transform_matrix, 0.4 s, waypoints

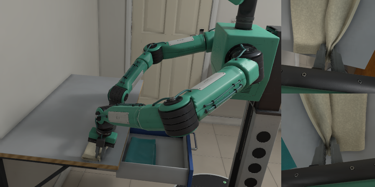R 623 138 816, 17 0 -99, 99 0 17, 10. L 628 337 817, 17 0 -99, -99 0 -17, 11. Base. Camera 369 1217 1523, 10 -91 -41, -99 -13 4
right matrix: 0.000 0.985 0.170 0.623 1.000 -0.001 0.004 0.138 0.004 0.170 -0.985 0.816; gripper: 0.010
left matrix: -0.004 -0.986 0.166 0.628 -1.000 0.004 -0.001 0.337 0.000 -0.166 -0.986 0.817; gripper: 0.011
base: 0.000 0.000 0.000

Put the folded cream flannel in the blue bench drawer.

right matrix: 0.008 0.979 0.205 0.629 1.000 -0.008 -0.002 0.138 -0.001 0.205 -0.979 0.815; gripper: 0.005
left matrix: -0.004 -0.979 0.203 0.633 -1.000 0.004 0.002 0.338 -0.002 -0.203 -0.979 0.814; gripper: 0.005
base: -0.001 0.000 0.000
